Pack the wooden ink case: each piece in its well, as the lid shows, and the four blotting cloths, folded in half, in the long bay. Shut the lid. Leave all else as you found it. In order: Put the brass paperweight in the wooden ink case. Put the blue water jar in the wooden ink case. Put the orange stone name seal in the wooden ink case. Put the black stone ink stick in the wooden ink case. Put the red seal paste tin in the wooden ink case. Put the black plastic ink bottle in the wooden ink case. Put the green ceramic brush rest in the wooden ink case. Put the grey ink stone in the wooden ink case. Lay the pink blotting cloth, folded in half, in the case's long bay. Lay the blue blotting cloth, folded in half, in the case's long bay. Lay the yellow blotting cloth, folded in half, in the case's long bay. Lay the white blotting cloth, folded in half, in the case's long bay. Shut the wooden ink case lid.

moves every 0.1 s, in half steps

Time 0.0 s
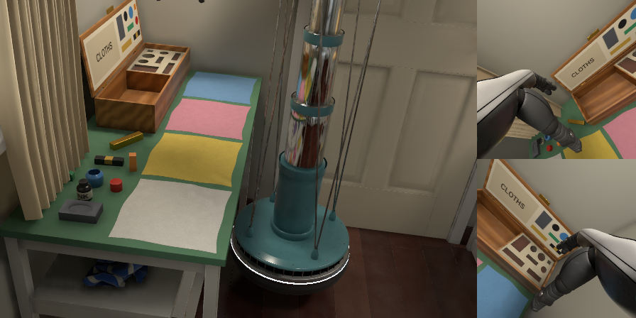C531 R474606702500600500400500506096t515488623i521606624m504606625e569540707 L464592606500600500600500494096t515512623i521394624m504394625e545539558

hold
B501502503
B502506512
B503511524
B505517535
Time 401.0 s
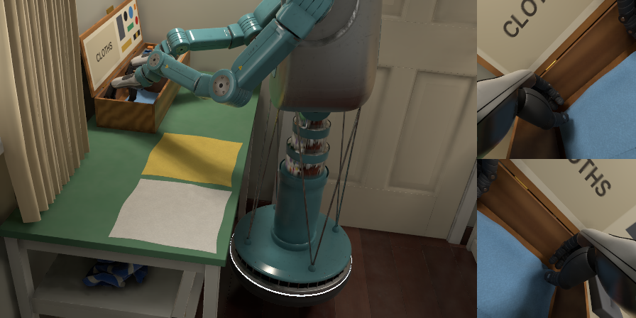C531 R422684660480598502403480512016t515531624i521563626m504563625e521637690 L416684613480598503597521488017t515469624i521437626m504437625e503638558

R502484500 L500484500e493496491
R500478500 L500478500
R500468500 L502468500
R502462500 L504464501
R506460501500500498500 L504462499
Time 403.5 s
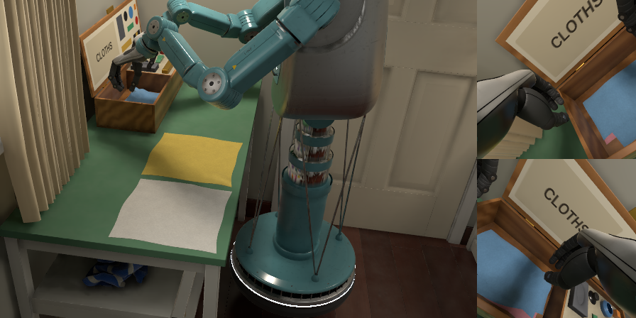C531 R431660647495600500401495512016t515531624i521563626m504563625e517632682 L425660600495600500599505488017t515469624i521437626m504438625e496631541

B486555500
B485559500
B484561500
B485560501
B486556501
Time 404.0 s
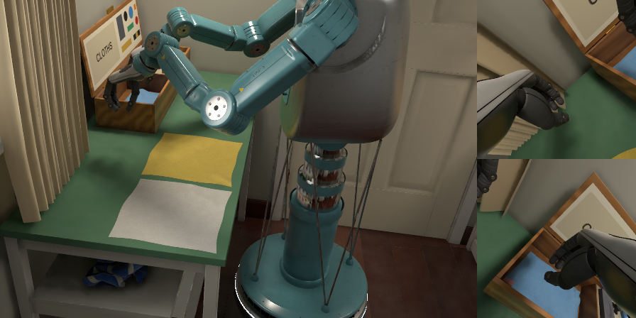C531 R435660613495600501401495511016t515531624i521563626m504563625e521632649 L429660566494600500599506488017t515469624i521437626m504438625e500631507

L500500502 B487549500
B489541500
B492531500
B495520500
B498509500
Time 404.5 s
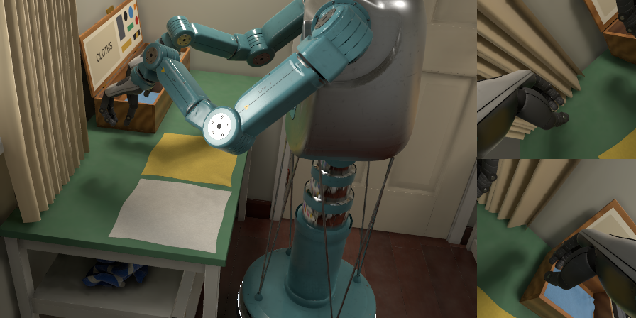C531 R437660591495600501401495511016t515531624i521563626m504563625e523632627 L431660544494600501599506488017t515469624i521437626m504438625e502631486

hold
hold
hold
hold
hold
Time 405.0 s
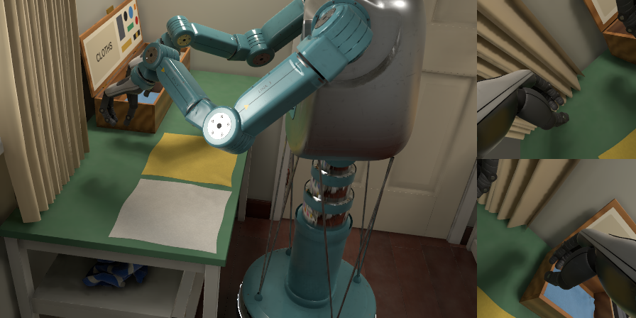C531 R437660591495600501401495511016t515531624i521563626m504563625e523632627 L431660545494600500599506488017t515469624i521437626m504438625e502631486

hold
R508502499t500497500i500503500m500503500 L508502499t500502500i500498500m500498500
R516502499t500492500i500508500m500508500 L516504499t500508500i500493500m500492500
R529504496t500486500i500513500m500513500 L527506496t500513500i500487500m500487500
R539506496500502498500t500483500i500517500m500516500 L537510496500502498500t500517500i500483500m500485500
R549508496t500483500i500517500m500517500 L547512495t500517500i500483500m500483500
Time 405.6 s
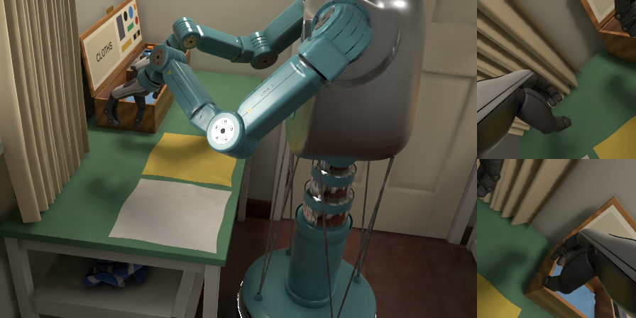C531 R443660591495600501401495512040t515519624i521575626m504575625e526635628 L436661544495600500599505487040t515480625i522426626m504426625e505634484

R557510495500502498500 L554514494499500496500
R561510495499502496500 L556514495499500496500t500507500
R559510495 L556514495
R557512495500502498500 L556514495500502498500
R558512493500502498500 L556516495501502496500
